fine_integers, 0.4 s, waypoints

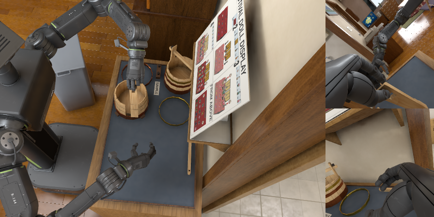R 531 -130 216, 1 87 -49, 100 2 7, 43, tips 12 12 105, 20 67 105, 6 67 106, -8 34 55, -18 33 50. L 467 59 341, 4 -21 -98, 1 98 -21, 3, tips 13 -30 104, 20 -46 105, 5 -45 105, -8 -35 47, -18 -35 43. Base. Camera 571 -463 1183, 2 46 -89, 99 8 6
53057,-12985,21583,-15425,-16358,-9692,4304,1217,1156,10451,2023,6694,10504,578,6746,10580,-843,3405,5545,-1786,3297,4976,46730,5922,34072,25,30855,-3309,258,1337,-3025,10441,2031,-4576,10524,521,-4510,10523,-825,-3537,4734,-1840,-3506,4299,0,0,0

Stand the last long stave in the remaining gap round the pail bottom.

53157,-13615,21542,-15433,-16362,-9670,4265,1223,1146,10451,2023,6700,10502,574,6751,10576,-852,3387,5463,-1744,3302,5003,43680,7755,34754,-17,31356,-37,0,1425,-4122,10099,1892,-3999,10310,442,-3867,10203,-830,-3550,4715,-1793,-3431,4363,-22,7,0
